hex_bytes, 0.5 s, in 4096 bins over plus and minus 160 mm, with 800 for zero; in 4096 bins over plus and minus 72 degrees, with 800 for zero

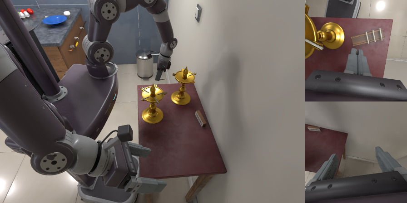R 0 415 151, 77 63 9, 34 -28 -90, 94. L 35 621 756, -25 96 -14, 4 15 99, 5. Base. Camera 795, 1 74 67, 100 -1 0

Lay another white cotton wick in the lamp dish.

7FB8098038008008000005174B04B470B7C09CCFFF800800800
